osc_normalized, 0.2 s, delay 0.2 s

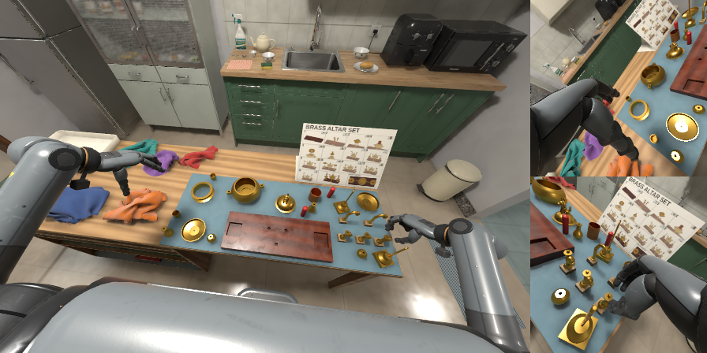R 406 -448 115, -7 18 -98, 94 34 0, 28, tips 17 26 123, 26 70 124, 6 70 124, -13 40 65. L 413 433 316, 1 0 -100, -88 48 -1, 96, tips 17 13 122, 29 -106 123, 6 -107 125, -18 -107 121. Base. Camera 124 8 773, 60 7 -80, 11 -99 0

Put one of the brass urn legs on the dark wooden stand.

[0.001, 0.000, -0.020, 0.000, 0.000, -0.014, 0.26, 0.000, 0.000, 0.000, 0.000, 0.000, 0.000, 0.000, 0.000, 0.000, 0.000, 0.000, 0.000, 0.000, 0.000, 0.000, 0.000, 0.000, 0.000, -1.00, 0.000, 0.000, 0.000, 0.000, 0.000, 0.000, 0.000, 0.000, 0.000, 0.000, 0.000, 0.000, 0.000, 0.000, 0.000]
